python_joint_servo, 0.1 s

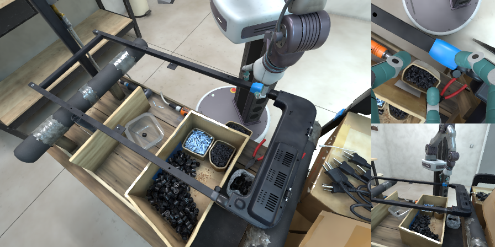R joints -85 49 109 42 -50, 84 283 226, -3 -34 -94, -71 66 -22, 52, tips 0 -33 123, 28 16 123, -28 16 123. Torso joints 677. Camera 318 612 659, 0 -50 -87, -97 19 -11
arm.servo_j([-1.484, 0.854, 1.901, 0.734, -0.879])
arm.gripper.move(0.052)
arm.move_thumb(0.000, -0.033, 0.123)
arm.move_index(0.028, 0.016, 0.123)
arm.move_middle(-0.028, 0.016, 0.123)
torso.move(0.677)

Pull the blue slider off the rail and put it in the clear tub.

arm.servo_j([-1.504, 0.868, 1.940, 0.685, -0.865])
arm.gripper.move(0.054)
arm.move_index(0.029, 0.017, 0.123)
arm.move_middle(-0.029, 0.017, 0.123)
